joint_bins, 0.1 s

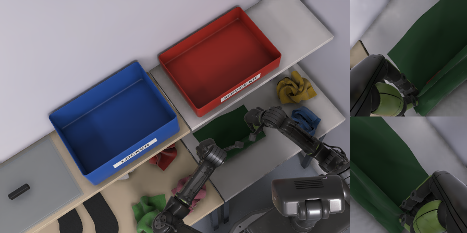R joints 16 18 -17 114 18 -97 13, 438 -175 46, -19 -5 -98, 96 20 -20, 0, tips 15 36 123, 23 47 125, 3 45 124, -13 47 122, -27 49 110. L joints 50 23 -70 105 34 -88 59, 439 30 46, -21 5 -98, -96 20 21, 0, tips 15 -38 125, 22 -49 125, 8 -50 127, -12 -47 122, -28 -49 109. Torso joints 428. Base. Camera -57 321 1932, 36 -13 -92, -55 -83 -10

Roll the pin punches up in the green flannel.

128 128 128 128 128 128 128 0 128 128 128 128 128 128 128 128 128 128 128 128 128 128 128 128 128 128 128 129 128 128 0 128 128 128 128 128 128 128 128 128 128 128 128 128 128 128 128 128 128 128
